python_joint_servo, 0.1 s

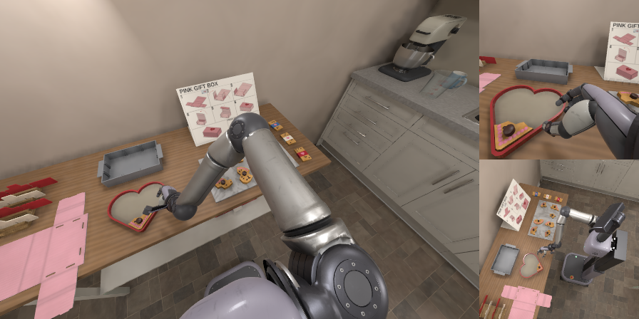R joints 105 4 43 109 13 52 6, 475 144 89, 18 68 -71, 97 -25 0, 23, tips 13 15 104, 12 64 105, 5 37 62, -8 34 55. Torso joints 845. Base. Camera 119 -32 661, 56 -26 -79, -42 -91 0
arm.servo_j([1.836, 0.073, 0.752, 1.910, 0.233, 0.911, 0.102])
arm.gripper.move(0.023)
arm.move_thumb(0.013, 0.015, 0.104)
arm.move_index(0.012, 0.064, 0.105)
arm.move_middle(0.005, 0.037, 0.062)
arm.move_ring(-0.008, 0.034, 0.055)
torso.move(0.845)
base.move(0.000, 0.000, 0.000)

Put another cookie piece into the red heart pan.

arm.servo_j([1.892, 0.301, 0.660, 2.042, 0.093, 0.878, 0.123])
arm.move_thumb(0.012, 0.015, 0.104)
